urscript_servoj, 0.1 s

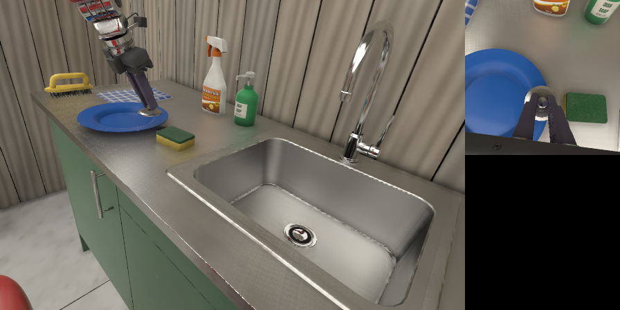R joints -40 21 93 -18 46 44, 562 375 1001, 41 5 -91, 11 -99 -1, 19. Camera 192 -282 1243, 67 57 -47, 69 -72 10
servoj([-0.7002, 0.3609, 1.6318, -0.3215, 0.8093, 0.7764])
rq_move(217)

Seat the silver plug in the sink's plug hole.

servoj([-0.6202, 0.3228, 1.6892, -0.3445, 0.8085, 0.8144])
rq_move(255)
